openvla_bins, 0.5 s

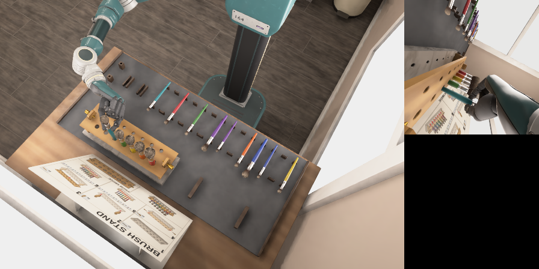R -287 -25 980, -11 98 -16, 99 11 -1, 2, tips 15 35 125, 16 60 125, 7 44 66, -10 41 58, -21 41 53. Base. Camera 1083, 6 -38 -92

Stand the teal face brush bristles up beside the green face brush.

128 139 151 133 122 132 0 128 128 128 128 128 128 128 128 128 128 128 128 128 128 128 128 128 128
